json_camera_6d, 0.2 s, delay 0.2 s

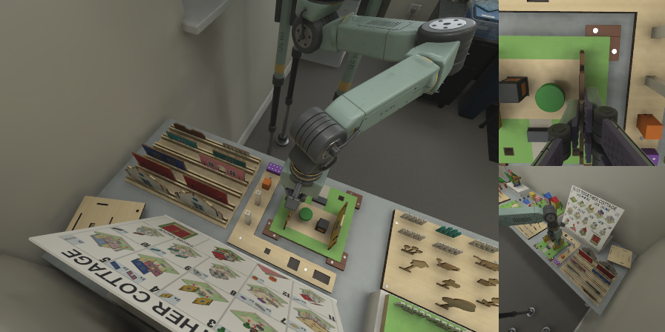R 111 87 602, 0 56 83, -90 -36 24, 3. Base. Camera 621, -1 -55 -83
{"arm": {"position": [0.111, 0.087, 0.602], "rotation": [-0.430, 0.749, -0.503, -0.903, -0.356, 0.242], "gripper": 0.003}, "base": [0.000, 0.000, 0.000]}

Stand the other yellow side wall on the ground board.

{"arm": {"position": [0.111, 0.087, 0.603], "rotation": [-0.430, 0.748, -0.505, -0.903, -0.356, 0.242], "gripper": 0.021}, "base": [0.000, 0.000, 0.000]}
